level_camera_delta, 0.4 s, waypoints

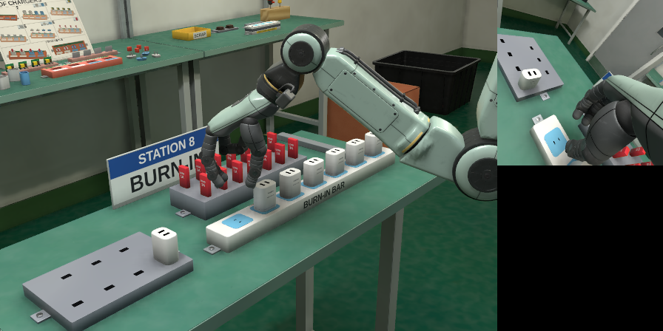R -36 420 981, 1 100 1, -96 0 28, 36, tips 20 28 149, 31 84 150, 8 84 150, -13 48 80. Camera 540, -1 38 93, 100 3 0

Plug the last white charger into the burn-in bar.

R457502458499450500501t500499499i500499500m500500500r500500499
